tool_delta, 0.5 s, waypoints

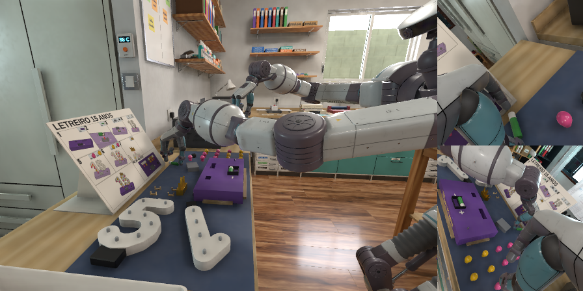R 113 138 1007, -1 100 0, -84 -1 -55, 10, tips 22 36 153, 24 80 155, 8 54 93. L -205 312 889, -3 100 2, 91 3 -42, 36, tips 21 -19 153, 22 -97 155, 8 -54 93. Base. Camera 354, 0 27 96, 100 0 0

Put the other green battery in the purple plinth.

R500500500500500500501t500500500i500500500m500500500 L500500504500499500495t500495500i500504500m500500500 B500500500
